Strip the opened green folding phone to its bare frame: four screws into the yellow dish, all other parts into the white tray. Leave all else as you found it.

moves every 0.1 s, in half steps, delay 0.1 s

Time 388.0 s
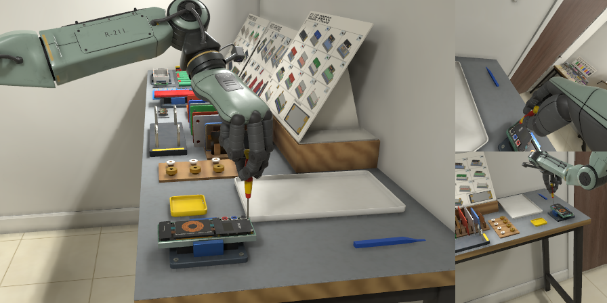C521 R507575428506600493564491424001t521545648i531567650m508563649r487551569e402529418

R496504494502434498500
R496504494502436500500
R498504494500440500500
R498504496500442498500
R498502496502444498500
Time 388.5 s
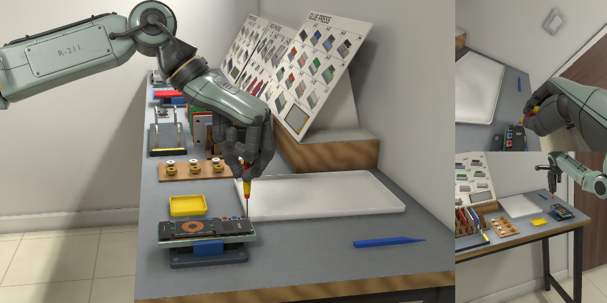C521 R506575427508600498596491475001t522545648i531567650m508563649r487551569e389535408

R500500494502444500500
R500500494502444500500
R502500494502444500500
R502500494500446498500
R502500496500444500500
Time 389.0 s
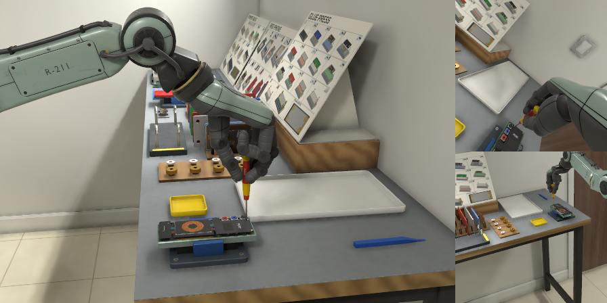C521 R506576426508600503596491527001t522545648i531567650m508563649r487551569e389535403

R502500496502442500500
R504500496502440500500
R504500494502438500500
R504500496500434502500
R504500498500430502500
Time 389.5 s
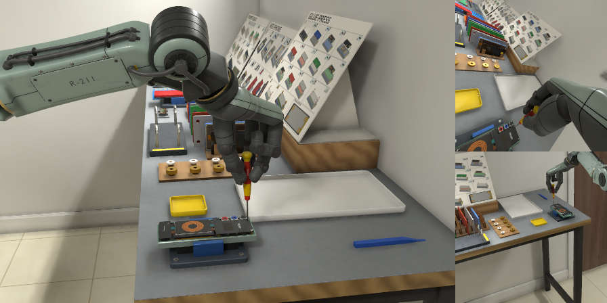C521 R507576426506600507566490574001t522545648i531567650m508563649r487551569e401531399

R506500498500430502500
R506500498500434502500
R504500498500444502500
R504500498502452502500
R504500500500452500500
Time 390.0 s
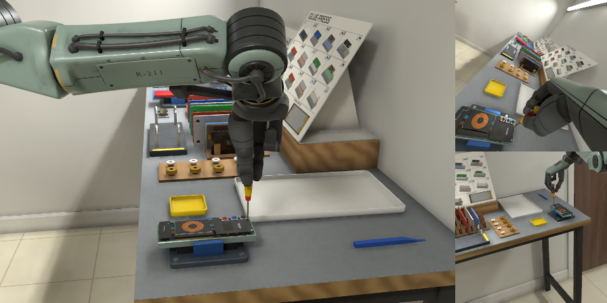C521 R508576425501600509511491599001t522545648i531567650m508563649r487551569e423518396

R504500500500454500500
R502500500500462502500
R502500502500470502500
R502500502498474500500
R502500500498476500500t501504499i499495498
